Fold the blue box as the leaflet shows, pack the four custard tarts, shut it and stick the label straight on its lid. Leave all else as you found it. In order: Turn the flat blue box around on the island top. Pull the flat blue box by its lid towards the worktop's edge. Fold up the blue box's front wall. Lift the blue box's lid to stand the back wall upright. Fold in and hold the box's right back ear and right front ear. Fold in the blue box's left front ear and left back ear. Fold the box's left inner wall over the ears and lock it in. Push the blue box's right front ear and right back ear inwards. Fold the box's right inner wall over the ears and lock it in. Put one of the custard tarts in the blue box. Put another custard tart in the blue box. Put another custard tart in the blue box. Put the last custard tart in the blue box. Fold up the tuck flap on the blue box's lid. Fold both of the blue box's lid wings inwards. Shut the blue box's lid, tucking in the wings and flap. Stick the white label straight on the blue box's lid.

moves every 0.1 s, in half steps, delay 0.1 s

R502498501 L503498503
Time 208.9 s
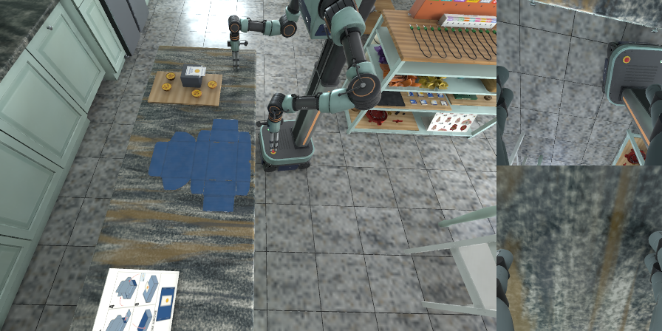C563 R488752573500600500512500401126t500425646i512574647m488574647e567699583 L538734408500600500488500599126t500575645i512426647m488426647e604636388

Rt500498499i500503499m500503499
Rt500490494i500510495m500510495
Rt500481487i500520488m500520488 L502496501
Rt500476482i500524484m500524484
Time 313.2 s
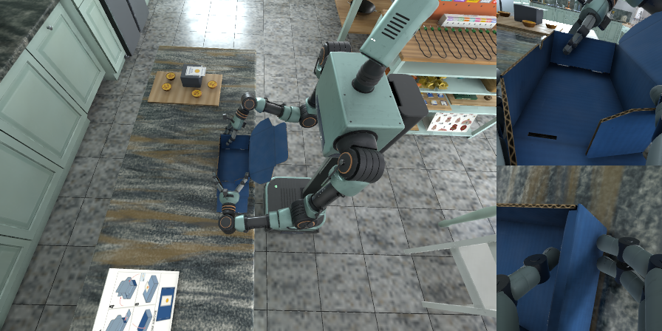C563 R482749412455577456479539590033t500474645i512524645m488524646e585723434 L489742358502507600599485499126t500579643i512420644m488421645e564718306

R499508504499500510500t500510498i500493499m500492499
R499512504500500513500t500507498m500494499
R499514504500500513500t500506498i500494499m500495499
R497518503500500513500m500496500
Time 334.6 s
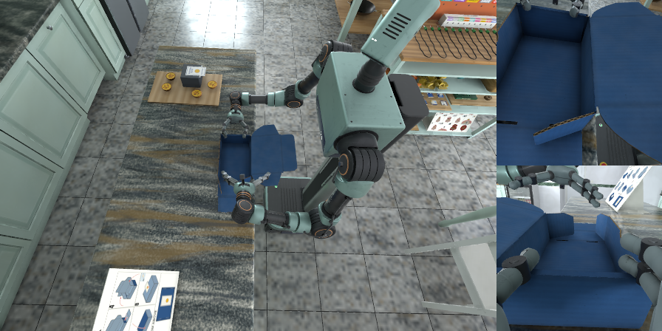C563 R492737412500503400400490500078t500452645i512547647m488547646e569718462 L506730356506545589599489499126t500602626i512398629m488400630e580719298

L459512462513498500500
L438518444519496503500i500506504m500505503
Rm500498501 L433522440519496503500t500497502i500502502
L444530452516498506500t500493504i500505503m500506503
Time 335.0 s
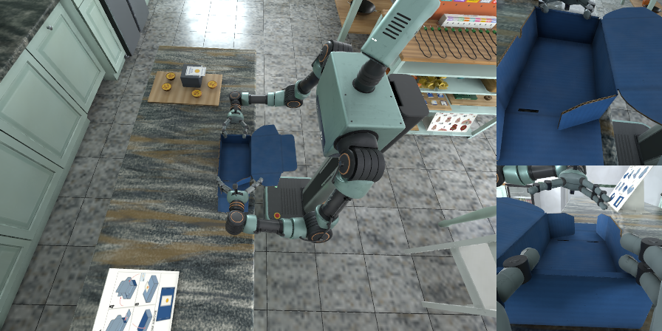C563 R492737412500503400400490499078t500452646i512547647m488547646e568718461 L497732348504536593600490499126t500597630i512404633m488405633e575716293

L464544471512498510500t500499501i500501500m500500499
L478554489508498512500m500499499
Rt500499499 L487556497504498511500
L494544500503500508500
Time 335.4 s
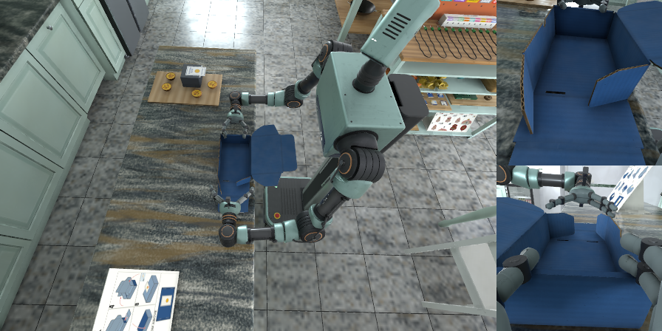C563 R492737412500503400400490500078t500452646i512547647m488547647e569718462 L490742342501528596600497499126t500595632i512406634m488407634e568715293

Rt500499499 L497522503502500504500
hold
L499500502
Rm500497500
Rt500499500 L506504500497500500500t500490507i500509506m500509506
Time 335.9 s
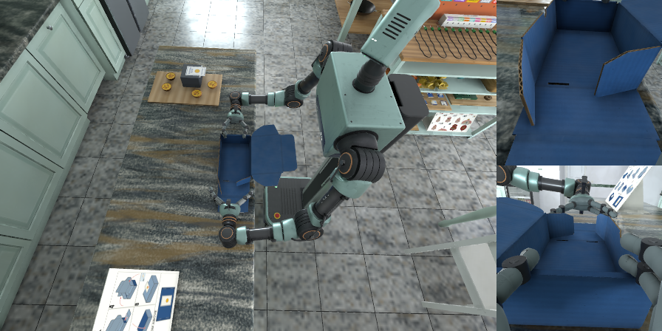C563 R492737412500503400400490500078t500452645i512547647m488547647e569718461 L490746342500527596600500499126t500596631i512406633m488406634e566715295

L516512500493500499500t500487510i500512509m500512509
L517512502493500499500t500487509i500512508m500512508
Lt500488508i500513508m500513508
L502502504t500488506i500514506m500513506
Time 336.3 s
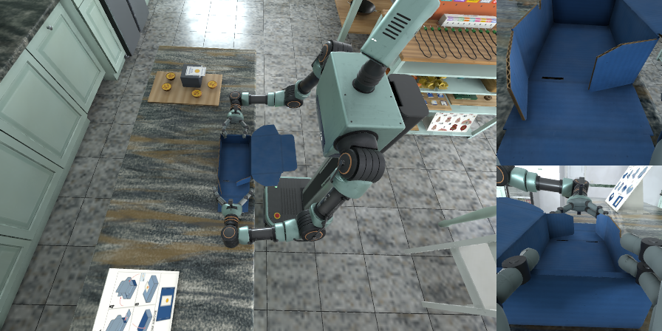C563 R492737412500503400400490500078t500452645i512547647m488547647e569718461 L492748342500530595600500500126t500585640i512415640m488415641e569716295

Lt500490504i500512505m500512505
L499500504t500491502i500510502m500510502
Rm500498500 L499500504i500512501m500513501
Rt500499501 L499500504t500497500i500513500m500512500
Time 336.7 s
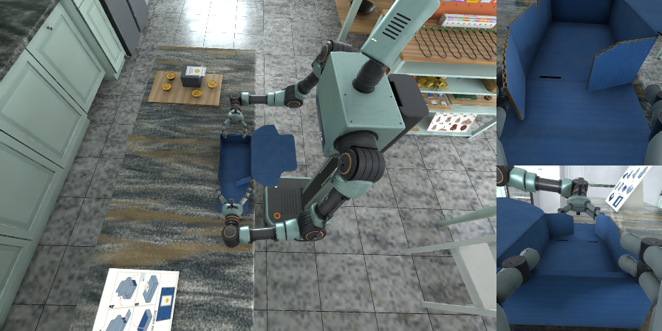C563 R492737412500503400400490500078t500452645i512547647m488547647e569718461 L492748342500531595600500500126t500572645i512428646m488429647e569716295

L499500504t500496500i500499500m500512500
L500500506t500490500m500511500
Lt500490500m500501500
L500500506t500491499m500498500
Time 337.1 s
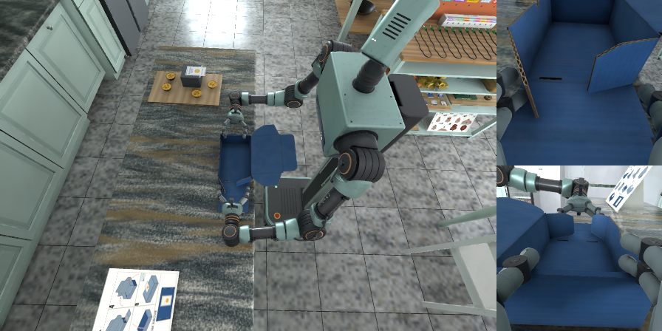C563 R492737412500503400400490500078t500452646i512547647m488547647e569718461 L492748343500531595600500500111t500566646i512433646m488443647e569716295

Lt500492499
Rt500500499 L499498504t500493500
L499498504t500494500
L499500507t500495500
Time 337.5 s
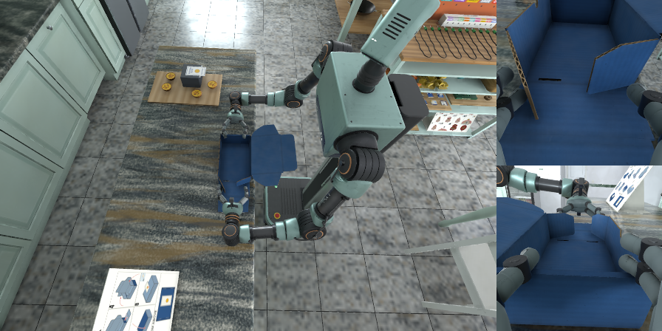C563 R492737412500503400400490499078t500452646i512547647m488547647e568718461 L492748343500531595600500500102t500555645i512430646m488440646e570716296

Lt500496500
L500500506t500497500
Rt500499500 L499500504t500497500
L498500506
